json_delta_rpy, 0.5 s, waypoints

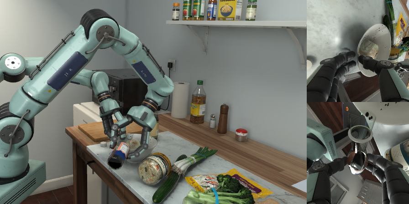R 238 -529 125, -54 37 -75, 10 -86 -49, 46, tips 0 -37 176, 15 31 178, -15 32 177. L 468 -448 83, -28 -50 -82, -41 -71 57, 6, tips 0 12 176, 15 -16 178, -15 -16 178. Camera -730 -817 554, 95 18 -24, 20 -98 5

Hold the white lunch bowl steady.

{"right": {"position": {"x": 2.5, "y": 0.4, "z": -2.5}, "rotation": {"roll": 0.2, "pitch": 10.9, "yaw": -0.1}, "grip": 0.21, "thumb": {"thumb_x": 0.0, "thumb_y": 14.3, "thumb_z": -3.4}, "index": {"index_x": 0.0, "index_y": -11.2, "index_z": -2.5}, "middle": {"middle_x": 0.0, "middle_y": -13.0, "middle_z": -3.0}}, "left": {"position": {"x": -0.5, "y": -0.1, "z": 0.3}, "rotation": {"roll": 0.2, "pitch": 0.2, "yaw": 0.1}, "grip": 0.00, "thumb": {"thumb_x": 0.0, "thumb_y": -6.3, "thumb_z": -2.4}, "index": {"index_x": 0.0, "index_y": 8.9, "index_z": -3.0}, "middle": {"middle_x": 0.0, "middle_y": 4.8, "middle_z": -1.5}}}
